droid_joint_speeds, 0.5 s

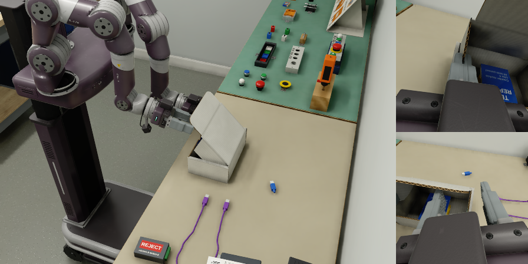R joints -18 12 80 91 9 -75 -14, 470 -92 206, 94 15 -31, 22 -95 23, 58. L joints -27 47 75 62 29 -84 5, 497 86 114, 98 4 -18, 5 -100 4, 2. Torso joints 861. Base. Camera 855 -1011 1059, -27 70 -66, 93 36 0

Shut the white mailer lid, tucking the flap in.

[0.02, -0.40, -0.40, 0.41, -0.23, 0.68, -0.54, 0.39, 0.00, 0.00, 0.00, 0.00, 0.00, 0.00, 0.00, 1.00, 0.000, 0.000, 0.000, 0.000]
